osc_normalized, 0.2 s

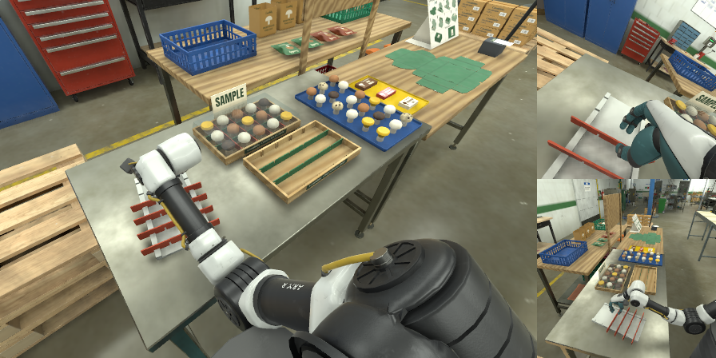R 610 -191 913, 7 16 -98, 97 -25 3, 24, tips 15 27 124, 24 66 125, 7 66 125, -10 40 66, -21 39 59. Base. Head -43 46. Camera 63 -57 1471, 49 -47 -73, -68 -73 2

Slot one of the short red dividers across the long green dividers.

[0.019, 0.047, -0.038, 0.000, 0.000, 0.000, 0.50, 0.000, 0.000, 0.000, 0.000, 0.000, 0.000, 0.000, 0.000, 0.000, 0.000, 0.000, 0.000, 0.000, 0.000, 0.000, 0.000, 0.000, 0.000, 0.000, 0.000]
